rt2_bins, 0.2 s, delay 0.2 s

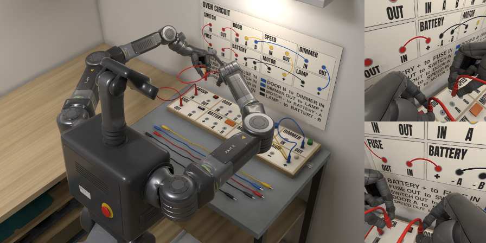R 663 126 168, -1 57 -82, 100 1 0, 0, tips 15 35 124, 16 57 126, 7 44 67, -10 42 60, -21 41 54. L 665 209 169, -20 -54 -82, -94 34 1, 0, tips 15 -36 125, 16 -57 126, 7 -44 67, -10 -42 60, -22 -41 54. Base. Camera -458 -747 1186, 54 53 -65, 67 -74 -5

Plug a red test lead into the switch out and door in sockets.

0 126 128 130 128 128 128 255 128 128 128 128 128 128 128 128 128 128 128 128 128 128 128 126 128 130 128 128 128 255 128 128 128 128 128 128 128 128 128 128 128 128 128 128 128 129 128 128
